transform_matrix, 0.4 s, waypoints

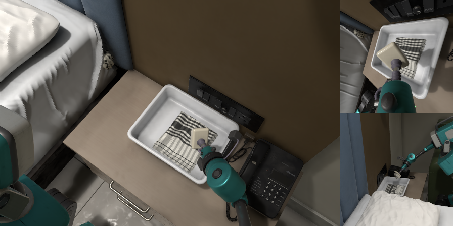R 544 -177 139, 50 63 -59, 47 -77 -43, 0. Camera 221 -300 1002, 36 26 -90, 58 -82 0
matrix: 0.728 0.468 0.501 0.544 0.062 -0.773 0.632 -0.177 0.683 -0.429 -0.592 0.139; gripper: 0.000

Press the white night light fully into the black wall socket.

matrix: 0.537 0.206 0.818 0.587 -0.212 -0.906 0.367 -0.213 0.816 -0.371 -0.443 0.130
